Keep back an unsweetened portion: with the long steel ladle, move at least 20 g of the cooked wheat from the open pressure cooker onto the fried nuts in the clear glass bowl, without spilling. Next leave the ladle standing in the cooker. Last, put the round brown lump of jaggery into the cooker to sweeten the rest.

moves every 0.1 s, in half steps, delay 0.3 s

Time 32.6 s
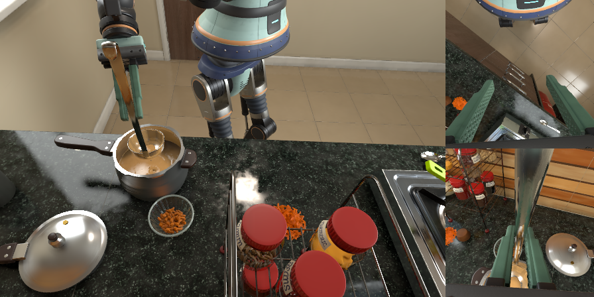C549 R462583336520554418403502478014e417552448 L564558446500600501571500570080e608510500

hold
hold
hold
hold
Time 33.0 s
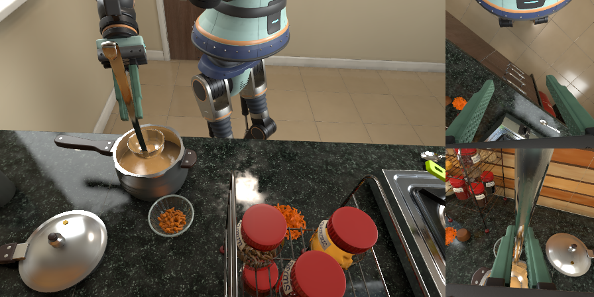C549 R462583336520554418403502478014e417552448 L564558446500600501571500570080e608510500

hold
hold
hold
R507500486
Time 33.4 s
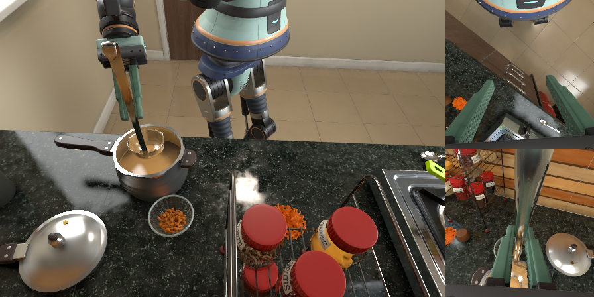C549 R462583336520554418403502478014e417552448 L564558446500600501571500570080e608510500

R516500469502500500500
R527500441506500502500
R538500422508502502500
R545500408508502502500
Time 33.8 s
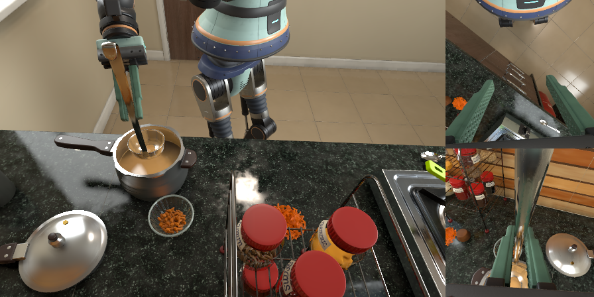C549 R463583334520554418403502478014e417552444 L564558446500600501571500570080e608510500

R543500406508500502500
R539506412508500498500
R530512422510504495500
R509526440511508489500
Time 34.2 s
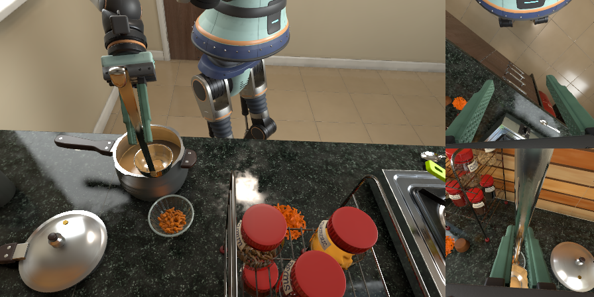C549 R471583316519559422402502478014e424553421 L564558446500600501571500570080e608510500

R488538459511512481500
R473544476511516475500
R469548486514518471500
R470546494514518471500
